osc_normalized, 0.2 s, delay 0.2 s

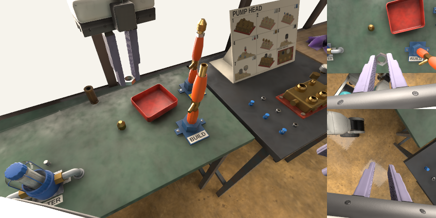R 320 -257 219, 0 0 -100, 99 -14 0, 30. L 420 158 264, 0 1 -100, 71 -70 -1, 25. Base. Head 12 50. Camera 145 16 503, 63 13 -77, 21 -98 0

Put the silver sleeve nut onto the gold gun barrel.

[0.000, 0.000, 0.000, 0.000, 0.000, 0.000, 0.53, 0.111, -0.258, 0.099, -0.005, 0.002, 0.185, 0.73, 0.000, 0.000, 0.000, 0.000, 0.000]
